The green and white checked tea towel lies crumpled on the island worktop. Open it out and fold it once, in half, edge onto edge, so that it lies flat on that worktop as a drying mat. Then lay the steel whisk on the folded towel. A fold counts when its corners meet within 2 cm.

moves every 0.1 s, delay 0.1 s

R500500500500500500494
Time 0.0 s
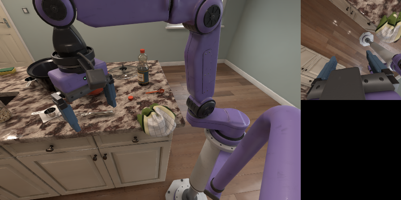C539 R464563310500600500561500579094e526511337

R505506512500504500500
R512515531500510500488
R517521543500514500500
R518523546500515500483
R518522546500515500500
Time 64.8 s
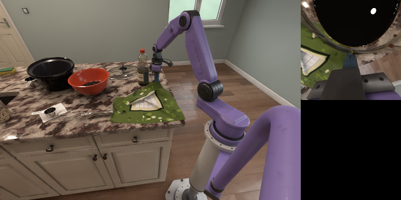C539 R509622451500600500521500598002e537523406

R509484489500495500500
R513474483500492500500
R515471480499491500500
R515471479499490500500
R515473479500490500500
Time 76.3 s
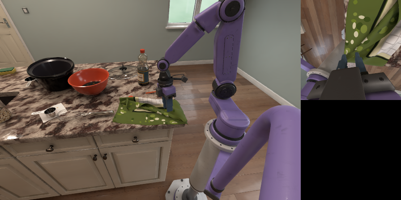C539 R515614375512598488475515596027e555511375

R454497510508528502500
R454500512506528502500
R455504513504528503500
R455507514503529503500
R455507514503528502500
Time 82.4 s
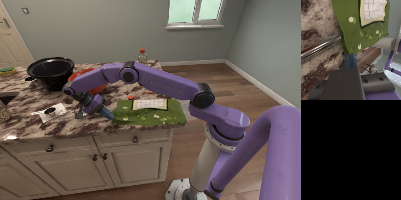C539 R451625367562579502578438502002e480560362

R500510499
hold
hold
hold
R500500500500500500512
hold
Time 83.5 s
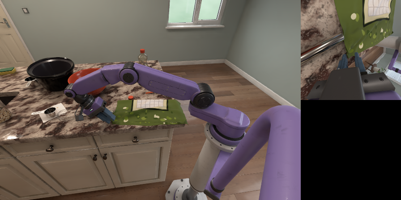C539 R449628367553585502585447504025e482556362

R489498498499497524500e528466506
R490500498499497524505
R491504498498497524500
R493508498498497523500
R495511498498496522500
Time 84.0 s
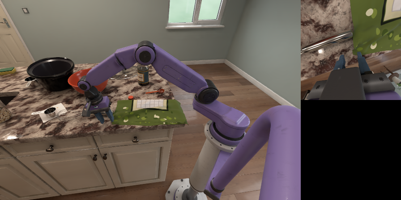C539 R444629366511599501599489510040e497540365

R497509499498497517500
R498504500499499509500
hold
hold
hold
R497498501
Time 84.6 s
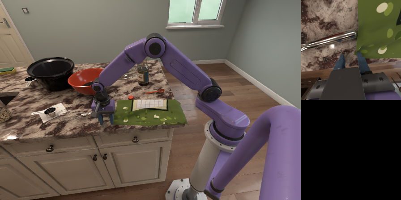C539 R444632365495600499599505513040e502536366

R495496501
R494501502
R493506501
R496506497
R500502492
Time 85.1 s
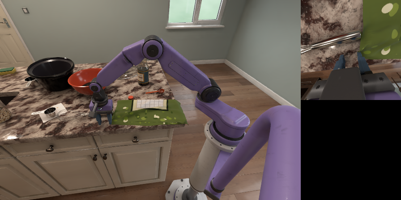C539 R441632366495600499599505513040e500538367

R502502489
R501502489
R501502493
hold
hold
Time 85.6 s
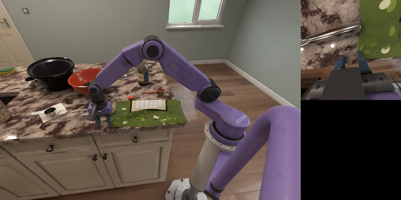C539 R441632362495600499599505513040e500538364

hold
R499487502500491498500
R497473506501482496503
R494475510502474498500
R494485513503467501506
R493492516503462503500
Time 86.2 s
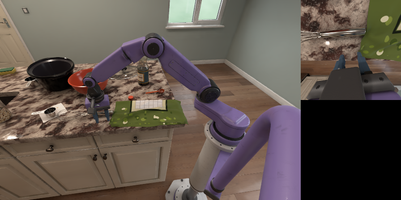C539 R439623365498600501590501543040e501536366

R493495518503460504510
R493497518503460505500
R492496517502460505503e506504512
R492496517502460504500
R493497516503460504503
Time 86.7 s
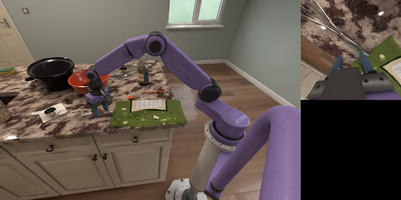C539 R436621374490599501543504590053e503536370

R493497516503460505500
R494497515503463504500
R496498510502477503500
R499499503500492501500
hold
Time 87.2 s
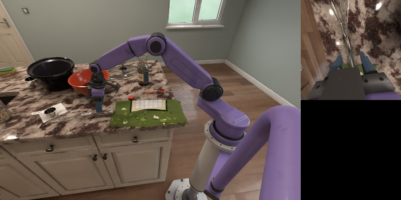C539 R432619381483598496479500598056e504538376

R500500500500500500500
hold
R500502499500500500496
R498512498500501501500
R496522498500501502491
R495527498500502502500
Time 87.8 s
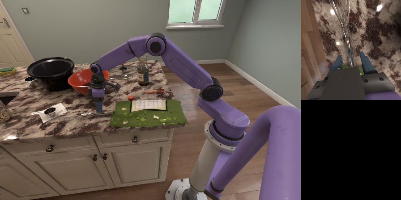C539 R432621381482598496479500598056e504538376

R496525498500502502500
R498516498
R499505500
hold
R500499500500500500460
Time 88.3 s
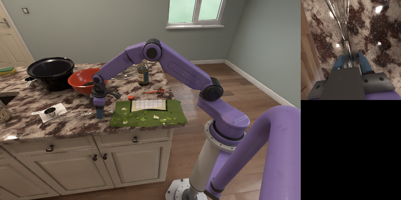C539 R430631380480598497481500598047e501543376

R500499500500500500460
R500500500500500500478
hold
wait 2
R491495495
R481491489
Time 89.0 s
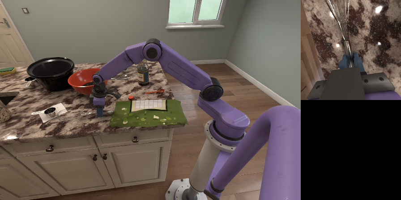C539 R429630379480598496481500598022e500543375

R475494483
R474499481
R478504484
R485507490500500501525
R492506495e495511499
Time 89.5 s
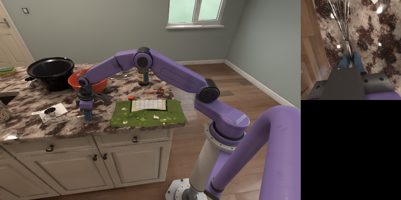C539 R417631371480598497481499598022e491550369

hold
hold
hold
hold
hold
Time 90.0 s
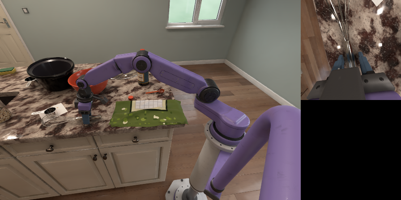C539 R416631371479598496481499598047e491552370

hold
R506482501
R513466503500500499504
R527471507500501498500
R541485509500501496509
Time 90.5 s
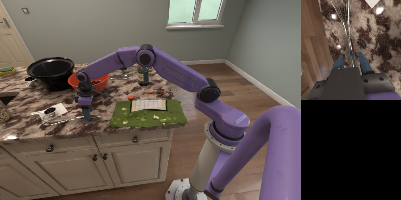C539 R420622372480598497481500598047e495546370

R551495511500502495500
R556501512501502494504
R559503513501502494500
R558503513501502494505
R558503513501502494500
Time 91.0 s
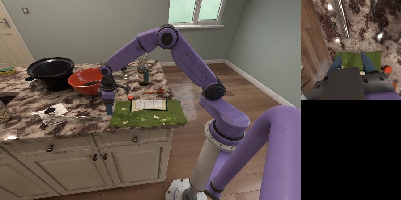C539 R453620379490599499485500599065e516528375

R558502513501502493505
R558502513500502493500
R554502512500502494500
R533502507
R510501502
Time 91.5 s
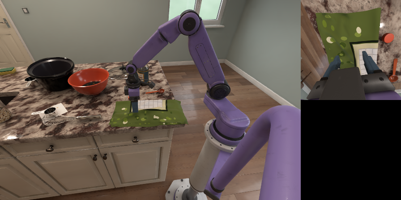C539 R481622385499600500488500599070e532520378

hold
hold
hold
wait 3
R499500500
hold
